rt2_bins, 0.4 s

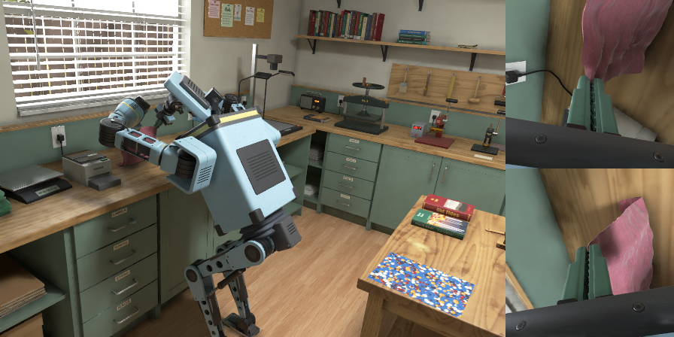R 663 -137 193, 65 0 -76, -76 1 -65, 2. L 665 88 191, 64 -1 -77, -77 1 -64, 2. Base. Camera -915 1332 735, 51 -79 -34, -83 -56 7

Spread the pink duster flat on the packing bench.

0 106 129 107 127 125 128 255 107 129 107 127 125 128 246 128 128 128
